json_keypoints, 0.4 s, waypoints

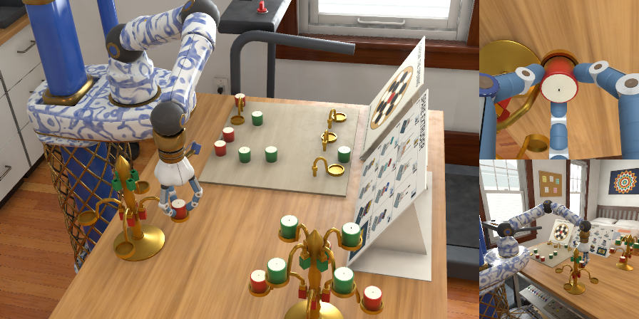R 346 -427 121, -4 1 -100, 68 -73 -4, 32, tips 0 -24 146, 22 12 146, -20 11 146. Base. Camera 833 -1457 1050, -24 78 -58, 97 25 -6
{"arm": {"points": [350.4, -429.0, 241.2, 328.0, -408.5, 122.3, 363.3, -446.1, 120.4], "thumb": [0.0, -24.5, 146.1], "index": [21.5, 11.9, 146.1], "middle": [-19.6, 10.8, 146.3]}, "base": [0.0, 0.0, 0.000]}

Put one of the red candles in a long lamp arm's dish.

{"arm": {"points": [350.6, -429.0, 238.6, 326.9, -407.0, 119.7, 365.0, -447.7, 117.6], "thumb": [0.0, -27.3, 146.2], "index": [23.4, 13.5, 146.5], "middle": [-20.9, 12.0, 146.6]}}
